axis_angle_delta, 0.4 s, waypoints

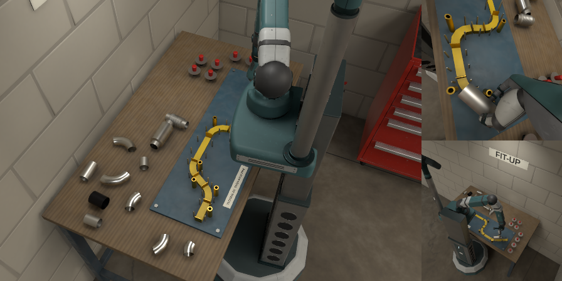R 117 -411 945, -54 -27 -80, 72 35 -60, 18, tips 16 23 124, 16 68 125, 6 45 63. Base. Camera 14 849 2162, 16 -58 -80, -96 -27 0

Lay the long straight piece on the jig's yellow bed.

position: 0.5 -0.6 -0.6; rotation: 0.04 0.01 1.00 1.3; gripper: 0.3; thumb: 0.1 2.5 -0.8; index: 0.3 -2.4 -0.8; middle: 0.0 0.0 0.0
base: 0.0 0.0 0.0
